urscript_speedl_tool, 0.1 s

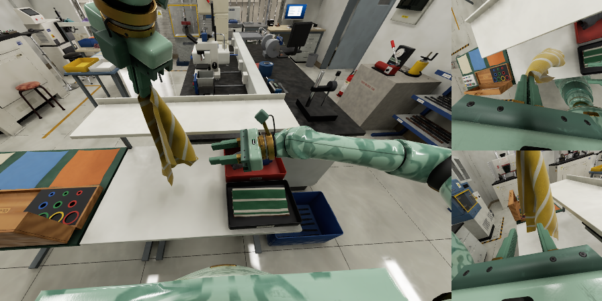R -29 311 270, -97 24 4, 5 1 100, 41. L -175 147 305, -34 90 26, 81 42 -40, 3. Base. Head -3 48. Camera 687, 0 74 67, 100 0 0

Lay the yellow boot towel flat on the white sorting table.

speedl(in_tool([0.017, -0.004, 0.030, 0.00, 0.00, 0.00]), a=5) # right
rq_move(159) # right
speedl(in_tool([0.005, -0.007, 0.006, 0.03, -0.18, -0.38]), a=5) # left
rq_move(241) # left
set_base([0.000, 0.000, 0.00])
set_head([0.00, 0.00])
